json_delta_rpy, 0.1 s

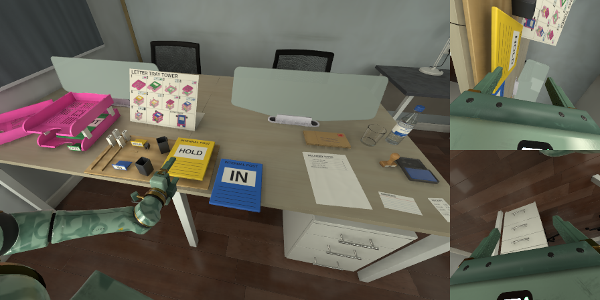R 169 -326 725, 41 0 -91, -2 100 -1, 110. L 488 365 863, 98 15 -16, 16 2 99, 90. Base. Head 20 44. Camera 134 28 1404, 68 25 -69, 34 -94 0

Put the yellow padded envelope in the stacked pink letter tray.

{"left": {"position": {"x": 3.7, "y": 1.3, "z": -11.0}}}
